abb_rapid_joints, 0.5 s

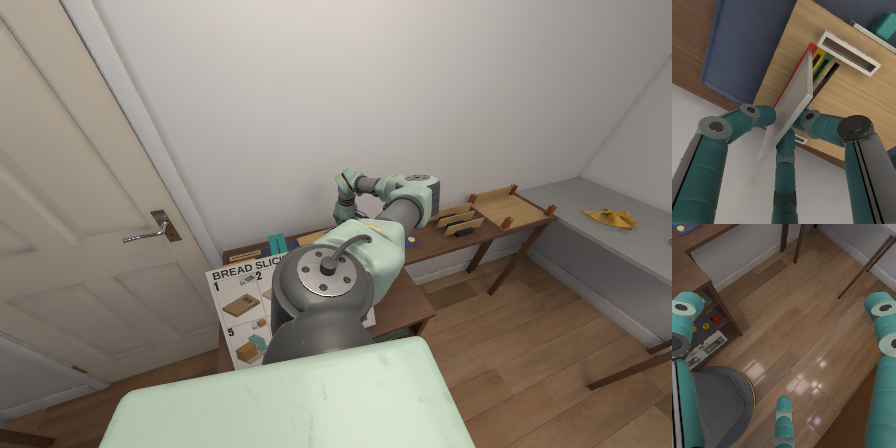R joints 92 48 -73 140 -131 79 -41, 434 -60 409, 48 56 -67, 54 -80 -28, 142, tips 0 -82 147, 71 41 147, -71 41 147. L joints 79 41 114 77 -58 -74 -31, 193 767 105, 0 20 -98, -32 -93 -19, 13, tips 0 14 146, 14 -9 147, -12 -5 146. Torso joints 505. Base. Head 80 40. Camera 40 86 709, 13 75 -65, 98 -17 0
T_ROB_R: MoveAbsJ [92.3,47.9,-72.7,140.3,-131.4,79.0,-41.3], vmax, fine, tool0;
T_ROB_R: g_MoveTo 142.1;
T_ROB_R: Set_thumb [0.0,-81.8,146.7];
T_ROB_R: Set_index [70.7,40.8,146.7];
T_ROB_R: Set_middle [-70.7,40.8,146.7];
T_ROB_L: MoveAbsJ [78.6,40.5,113.9,76.6,-57.8,-73.5,-30.7], vmax, fine, tool0;
T_ROB_L: g_MoveTo 13.0;
T_ROB_L: Set_thumb [0.0,14.3,145.7];
T_ROB_L: Set_index [14.0,-9.0,146.9];
T_ROB_L: Set_middle [-11.6,-5.0,145.5];
Set_torso [504.7];
Set_base [0.0,0.0,0.0];
Set_head [79.9,40.2];

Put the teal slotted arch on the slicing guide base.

T_ROB_L: g_MoveTo 22.4;
T_ROB_L: Set_thumb [0.0,19.4,146.4];
T_ROB_L: Set_index [17.2,-9.5,146.8];
T_ROB_L: Set_middle [-16.8,-8.9,146.7];
